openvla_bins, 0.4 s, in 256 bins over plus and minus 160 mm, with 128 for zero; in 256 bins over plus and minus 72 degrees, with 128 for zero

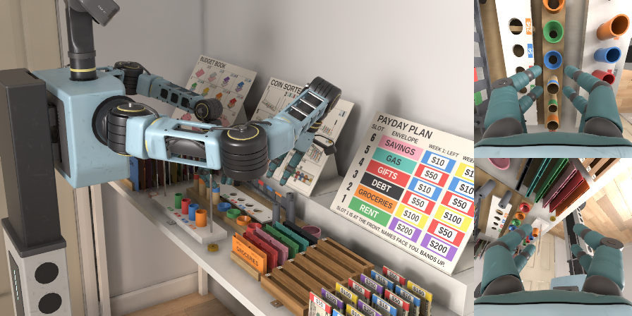R 109 33 1512, -40 81 43, -32 31 -89, 60, tips 19 -38 131, 19 38 131, -19 38 131, -19 -38 131. L -55 72 1857, 14 98 11, -85 17 -49, 33, tips 19 24 131, 19 -24 131, -19 -25 131, -19 24 131. Base. Camera 788, 0 -94 -34

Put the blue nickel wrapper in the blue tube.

128 128 128 128 128 128 137 128 128 128 128 128 128 128 128 128 128 128 128 128 134 130 128 128 128 40 128 122 128 128 135 127 128 134 128 128 122 128 128 128 128
